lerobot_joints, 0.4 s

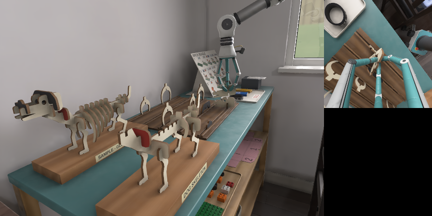R joints 67 113 -96 106 -88 65 94, 209 -578 112, -6 2 -100, 21 98 1, 7, tips 0 -6 199, 10 6 199, -9 8 200. Torso joints 457. Base. Camera 471 459 342, 6 -95 -29, -100 -4 -5
{"j1.pos": 67.3, "j2.pos": 113.0, "j3.pos": -95.5, "j4.pos": 105.9, "j5.pos": -87.8, "j6.pos": 65.4, "j7.pos": 93.8, "grip.pos": 4, "thumb_x.pos": 0.0, "thumb_y.pos": -5.8, "thumb_z.pos": 199.3, "index_x.pos": 9.9, "index_y.pos": 6.3, "index_z.pos": 199.0, "middle_x.pos": -9.1, "middle_y.pos": 8.0, "middle_z.pos": 200.0, "t1.pos": 457.4, "forward.pos": 0.0, "left.pos": 0.0, "turn_left.pos": 0.0}

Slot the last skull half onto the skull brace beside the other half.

{"j1.pos": 68.6, "j2.pos": 112.6, "j3.pos": -100.8, "j4.pos": 99.9, "j5.pos": -85.6, "j6.pos": 62.2, "j7.pos": 103.7, "grip.pos": 2, "thumb_x.pos": 0.0, "thumb_y.pos": 12.0, "thumb_z.pos": 191.9, "index_x.pos": 3.1, "index_y.pos": -7.1, "index_z.pos": 194.0, "middle_x.pos": -0.6, "middle_y.pos": -4.6, "middle_z.pos": 195.4, "t1.pos": 458.9, "forward.pos": 0.0, "left.pos": 0.1, "turn_left.pos": 0.0}
